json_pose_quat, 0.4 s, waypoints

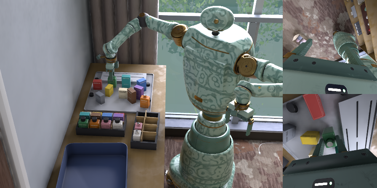R 351 -554 88, 0 0 -100, -74 -67 0, 37. L 284 357 217, 0 0 -100, 0 -100 0, 110. Base. Camera 1517 1092 1352, -53 -62 -57, -76 65 0
{"right": {"position": [0.351, -0.554, 0.088], "rotation": [0.001, 0.913, -0.407, -0.001], "gripper": 0.037}, "left": {"position": [0.284, 0.357, 0.217], "rotation": [0.000, -1.000, 0.000, 0.001], "gripper": 0.110}, "base": [0.000, 0.000, 0.000]}

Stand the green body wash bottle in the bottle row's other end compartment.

{"right": {"position": [0.355, -0.537, 0.169], "rotation": [0.001, 0.914, -0.405, 0.000], "gripper": 0.033}, "left": {"position": [0.284, 0.358, 0.217]}}
